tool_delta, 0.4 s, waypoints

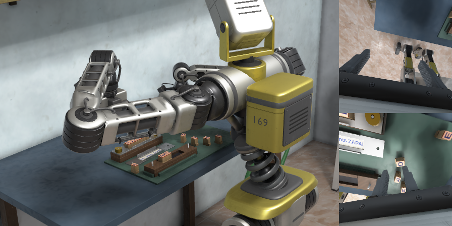R 25 817 1924, 1 100 0, 28 0 96, 32. L -186 622 1419, 0 100 0, 68 0 74, 110. Base. Camera 895, -1 37 93, 100 3 0

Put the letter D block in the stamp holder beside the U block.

R500513510500500509500 L500500500 B500500500
